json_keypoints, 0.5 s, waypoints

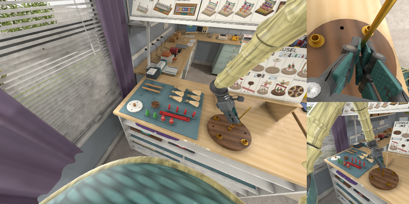R 645 -273 123, -28 -65 -71, -92 39 1, 5. Camera 125 30 660, 64 26 -72, 38 -93 0
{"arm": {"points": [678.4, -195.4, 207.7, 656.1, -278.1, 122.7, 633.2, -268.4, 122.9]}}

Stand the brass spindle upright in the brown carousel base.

{"arm": {"points": [678.3, -195.4, 196.1, 653.9, -277.1, 111.1, 635.5, -269.3, 111.2]}}
